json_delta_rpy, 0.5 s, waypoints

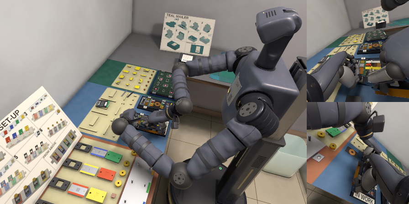R 424 135 33, 4 0 -100, 100 1 4, 28, tips 15 19 107, 16 79 109, 6 45 62, -11 43 55, -22 42 50. L 524 78 11, -29 -41 -86, -44 86 -26, 0, tips 19 -41 105, 20 -52 108, 7 -44 68, -10 -41 60, -22 -40 55. Base. Camera 330 800 790, 13 -75 -65, -96 -25 10

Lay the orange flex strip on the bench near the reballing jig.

{"right": {"position": {"x": -15.0, "y": 55.6, "z": -30.6}, "rotation": {"roll": 0.4, "pitch": 1.5, "yaw": 1.6}, "grip": 0.14, "thumb": {"thumb_x": -0.1, "thumb_y": 2.6, "thumb_z": -1.1}, "index": {"index_x": 0.4, "index_y": -6.2, "index_z": -2.4}, "middle": {"middle_x": 0.0, "middle_y": 0.0, "middle_z": 1.5}, "ring": {"ring_x": 0.0, "ring_y": -1.0, "ring_z": 2.2}, "little": {"little_x": 0.4, "little_y": 0.0, "little_z": 1.6}}, "left": {"position": {"x": -1.4, "y": -0.9, "z": -6.8}, "rotation": {"roll": -0.4, "pitch": 0.1, "yaw": 0.0}, "thumb": {"thumb_x": -0.7, "thumb_y": 0.8, "thumb_z": 0.6}, "index": {"index_x": 0.1, "index_y": 1.6, "index_z": -0.7}, "middle": {"middle_x": 0.0, "middle_y": 0.0, "middle_z": 0.1}, "ring": {"ring_x": -0.1, "ring_y": -0.4, "ring_z": -0.6}, "little": {"little_x": 0.3, "little_y": 0.0, "little_z": 0.1}}}
